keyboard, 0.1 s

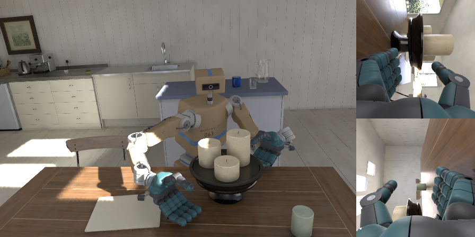R -10 621 816, 72 6 -69, -4 100 4, 103, tips 0 -66 181, 43 62 184, 14 62 184, -14 62 184, -43 62 184. L 324 617 1152, -79 1 -61, 0 -100 0, 89, tips 0 59 180, 43 -56 184, 14 -56 184, -14 -56 184, -43 -56 184. Camera 736, -3 34 94, 100 7 0

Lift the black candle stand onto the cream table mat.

R> d7 r1 w5 q2 x8 thumb 0 -6 0 index 0 8 0 middle 0 8 0 ring 0 8 0 little 0 8 0 L> a7 s4 e1 x11 thumb 0 -9 0 index 0 4 0 middle 0 4 0 ring 0 4 0 little 0 4 0
